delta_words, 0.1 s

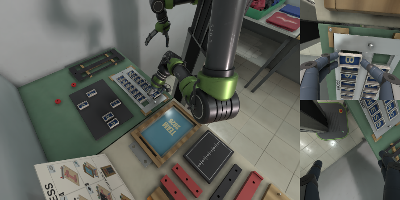R 66 521 838, -21 98 -4, -96 -22 -18, 126, tips 0 -75 146, 12 74 147, -12 74 147. L 60 647 520, -3 99 12, -76 6 -65, 49, tips 0 33 145, 12 -33 146, -12 -33 146. Base. Camera 1534, 3 81 59, 100 -4 0

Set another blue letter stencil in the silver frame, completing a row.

R right 0t500500500i500500500m500500500 L down 7 tipaway 0 close 15t500487497i500511498m500511498 B500500500
